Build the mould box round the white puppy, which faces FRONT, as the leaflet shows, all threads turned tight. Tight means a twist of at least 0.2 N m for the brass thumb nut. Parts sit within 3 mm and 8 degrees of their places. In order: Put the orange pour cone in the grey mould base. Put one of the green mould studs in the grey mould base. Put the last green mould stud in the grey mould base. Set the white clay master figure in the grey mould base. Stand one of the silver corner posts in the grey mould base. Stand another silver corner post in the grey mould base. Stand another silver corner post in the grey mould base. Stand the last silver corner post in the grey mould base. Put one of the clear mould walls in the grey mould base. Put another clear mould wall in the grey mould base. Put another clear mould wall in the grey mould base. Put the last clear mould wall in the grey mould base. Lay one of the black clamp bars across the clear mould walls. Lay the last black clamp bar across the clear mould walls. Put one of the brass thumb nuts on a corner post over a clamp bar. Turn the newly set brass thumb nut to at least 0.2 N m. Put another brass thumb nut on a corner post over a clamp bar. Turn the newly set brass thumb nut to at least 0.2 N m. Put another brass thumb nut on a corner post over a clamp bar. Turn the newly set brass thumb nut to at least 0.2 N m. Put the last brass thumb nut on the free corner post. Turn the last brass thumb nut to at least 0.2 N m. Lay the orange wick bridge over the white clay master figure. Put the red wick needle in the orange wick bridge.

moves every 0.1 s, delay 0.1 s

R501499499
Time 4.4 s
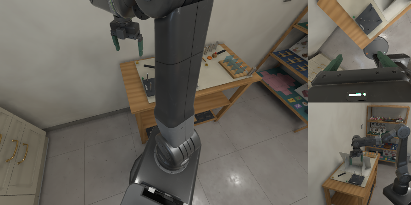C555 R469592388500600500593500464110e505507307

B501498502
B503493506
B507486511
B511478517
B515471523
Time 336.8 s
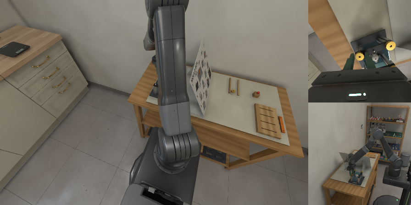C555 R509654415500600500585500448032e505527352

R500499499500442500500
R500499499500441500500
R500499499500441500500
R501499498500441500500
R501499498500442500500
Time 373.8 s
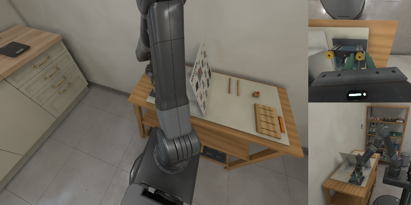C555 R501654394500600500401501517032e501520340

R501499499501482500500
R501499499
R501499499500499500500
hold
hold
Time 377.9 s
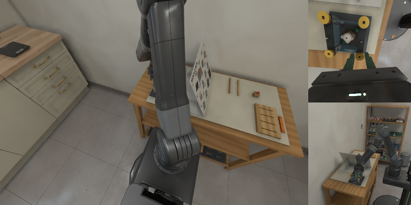C555 R501654394500600500492500400032e502520340

R501499499500442500500
R501499499500442500500
R501499499500441500500
R500500499500441500500
R500500499500442500500
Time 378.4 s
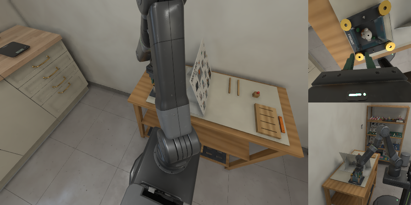C555 R501654394500600500586500449032e502520340

R501499499500442500500
R501499499500441500500
R500499499500441500500
R500499499500441500500
R501499500500441500500
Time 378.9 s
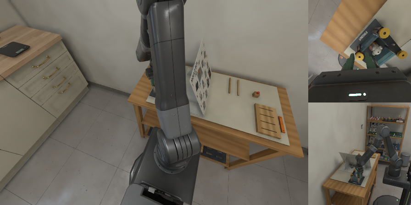C555 R501654394500600500578500563032e501520340

R501500500500442500500
R501500499500442500500
R500499499500441500500
R500499499501441500500
R500499499501442500500
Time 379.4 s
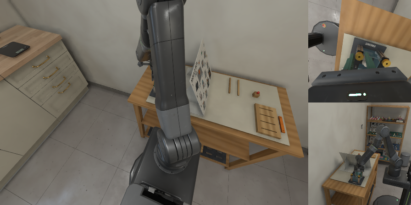C555 R501654394500600500489500599032e501520340

R501499499500442500500
R501499499500441500500
R501500499500441500500
R501500499500444500468
R500499499500454500500
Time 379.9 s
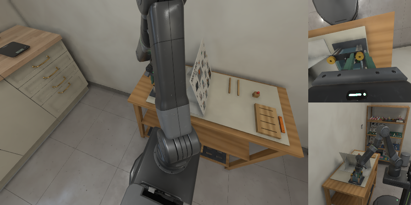C555 R501654394500600500406500535032e501520340

R500499499500466500500
R501499499500482500500
hold
hold
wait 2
R501500499500512500500
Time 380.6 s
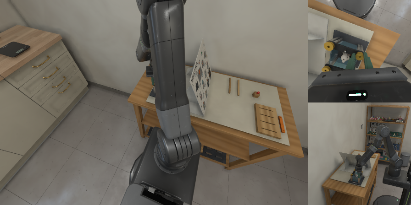C555 R501654394500600500400500495023e502520340

R501500499500526500500
R501500499500541500500
R501500499500553500500
R501500499500558500500
R500500499501558500500
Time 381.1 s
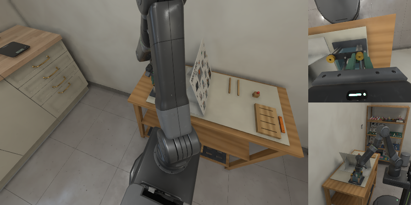C555 R501654394500600500420500560023e501520340

R500500499501558500500
R500500499500559500500
R500500499500559501500
R500500499500559500500
R500500500500559500500
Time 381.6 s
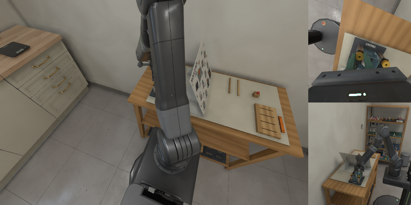C555 R501654394500600500517500599023e501520340

R500500500501558500500
R500500500501558500500
R500500500501559500500
R500500500501559500500
R501500500501559500500
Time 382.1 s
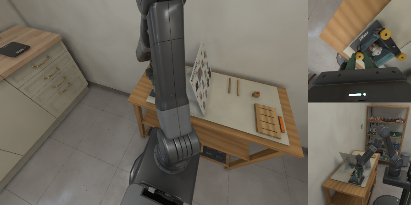C555 R501654394500600500592500539023e501520341

R501500500501559500500
R501500500500559500500
R501500500500558500500
R501500500501558500500
R501500500501559500500
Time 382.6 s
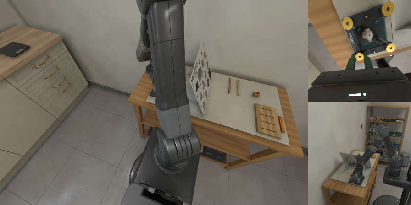C555 R501654394500600500576500435023e502520341

R501500500500559500500
R501500500500559500500
R501500500500559500500
R501500499500558500500
R501500499500556500500
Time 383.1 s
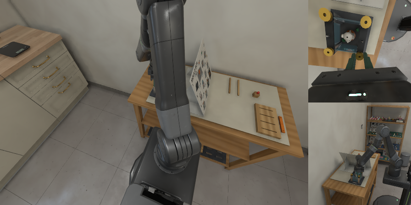C555 R501654394500600500465500406023e501520341

R501500499500546500500
R501500499500532500510
R501500499500506500509
R501500499500481500500
R501500499500461500500
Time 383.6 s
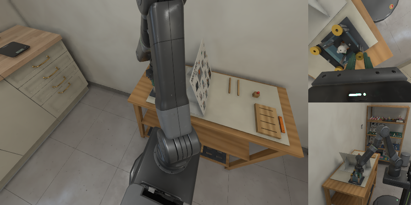C555 R501654394500600500421500438023e502520341

R501499499500449500500
R501499499500444500500
R500499499500443500500
R500499499500442500500
R500499499500442500500
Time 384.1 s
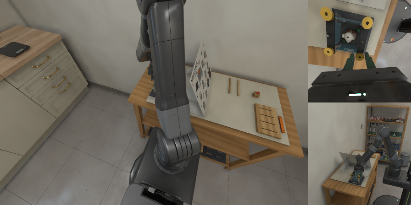C555 R501654394500600500512500401032e501520341

R501499499500443500500
R501499499500443500500
R501500499500443500500
R500500499500443500500
R500499499500443500500
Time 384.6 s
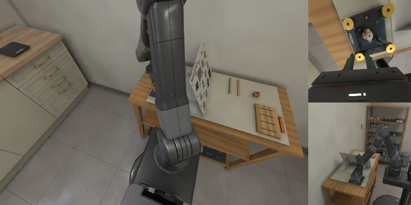C555 R501654394500600500593500464032e501520340

R501499499500443500500
R501499499500443500500
R501500499500443500500
R500500499500442500500
R500499499500442500500
